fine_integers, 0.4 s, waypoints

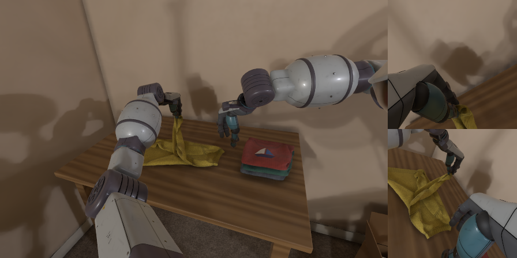R 737 -56 151, 0 0 -100, 100 5 0, 54, tips 21 21 153, 30 95 155, 6 95 155. L 1081 71 130, 28 -20 -94, -77 53 -35, 0, tips 21 -49 154, 30 -68 156, 6 -63 155. Base. Camera 139 238 551, 85 -23 -48, -29 -96 -5
73723,-5569,15092,-21677,-22721,-67,5381,2102,2091,15334,3027,9514,15472,593,9510,15464,108052,7141,13040,-13674,26056,-4671,0,2134,-4941,15436,3041,-6783,15579,593,-6346,15523,0,0,0

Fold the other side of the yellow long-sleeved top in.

73738,-5551,15079,-21761,-22689,-52,5328,2120,2152,15331,3029,9469,15470,486,9582,15443,108943,6368,10936,-13702,25837,-4959,0,2321,-6805,14819,2936,-5466,15092,648,-5669,15174,-3,10,-1
